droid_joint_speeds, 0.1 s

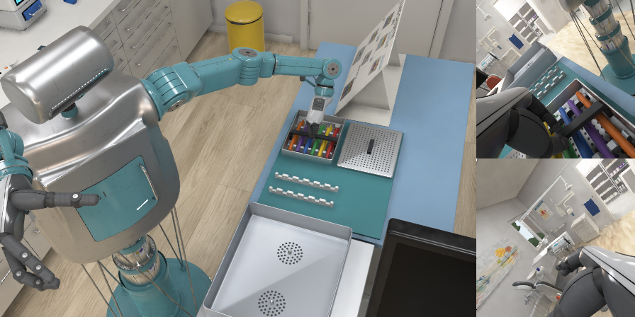R joints 125 38 -66 109 -131 95 -27, 509 -152 706, 83 55 -10, 54 -84 -11, 96, tips 15 -12 123, 21 106 124, 4 106 125. L joints -28 67 31 41 112 -94 -123, 163 666 54, 1 -2 -100, -51 86 -2, 1, tips 15 -36 124, 16 -59 125, 7 -45 62. Torso joints 385. Base. Camera 947 -158 1233, -55 36 -75, 63 77 -9

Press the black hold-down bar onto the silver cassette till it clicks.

[0.00, -0.02, -0.01, -0.01, 0.00, 0.00, 0.00, 0.00, 0.000, 0.000, 0.000, 0.000, 0.000, 0.000, 0.000, 0.000, 0.000, 0.19, 0.00, -0.17, -0.13, -0.03, -0.01, -0.07, 1.00, 0.000, 0.000, 0.000, 0.000, 0.000, 0.000, 0.000, 0.000, 0.000, 0.000, 0.000, 0.000, 0.00]
